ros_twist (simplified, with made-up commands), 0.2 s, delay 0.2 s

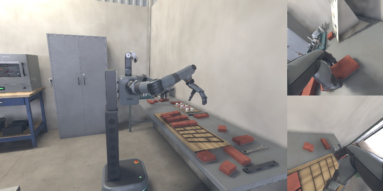R 519 -399 252, -1 0 -100, 57 -82 0, 96, tips 17 -13 122, 29 106 123, 6 107 125, -18 107 121. L 606 526 29, 1 0 -100, 29 -96 0, 49, tips 17 -14 124, 27 -80 125, 6 -80 125, -13 -40 67. Base. Camera -109 -1358 530, 21 95 -22, 98 -22 1

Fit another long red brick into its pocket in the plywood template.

right_twist: {linear: {x: 0.000, y: 0.000, z: 0.000}, angular: {x: 0.00, y: 0.00, z: 0.00}}
right_gripper: {position: 0.096}
right_thumb: {thumb_x: 0.000, thumb_y: 0.000, thumb_z: 0.000}
right_index: {index_x: 0.000, index_y: 0.000, index_z: 0.000}
right_middle: {middle_x: 0.000, middle_y: 0.000, middle_z: 0.000}
right_ring: {ring_x: 0.000, ring_y: 0.000, ring_z: 0.000}
left_twist: {linear: {x: 0.000, y: 0.002, z: 0.043}, angular: {x: 0.00, y: 0.00, z: 0.00}}
left_gripper: {position: 0.031}
left_thumb: {thumb_x: 0.005, thumb_y: -0.066, thumb_z: -0.009}
left_index: {index_x: -0.003, index_y: 0.030, index_z: -0.004}
left_middle: {middle_x: 0.000, middle_y: 0.040, middle_z: -0.007}
left_ring: {ring_x: 0.000, ring_y: -0.003, ring_z: -0.013}
cmd_vel: {linear: {x: 0.000, y: 0.000}, angular: {z: 0.00}}
